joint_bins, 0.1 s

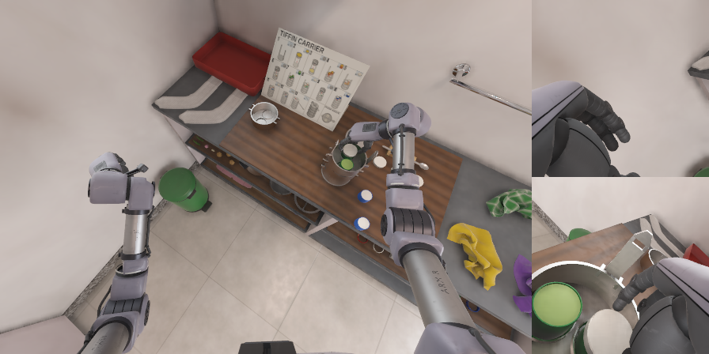R joints 39 20 62 53 -93 -74, 594 -343 164, 1 2 -100, 36 93 2, 39, tips 14 9 124, 24 82 126, 5 44 64, -12 42 58, -27 38 53. L joints 3 21 110 -16 -76 47, 499 460 235, 19 17 -97, -71 -65 -26, 32, tips 15 -23 124, 23 -71 125, 5 -71 125, -13 -71 121, -33 -71 109. Torso joints 569. Base. Camera 216 -2 856, 36 -1 -93, -3 -100 0

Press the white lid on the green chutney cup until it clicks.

128 128 128 128 128 128 107 128 128 128 128 128 128 128 128 129 128 128 129 128 128 129 128 128 128 128 128 128 85 128 128 128 128 128 128 128 128 128 128 128 128 128 128 128 128 128 128 128
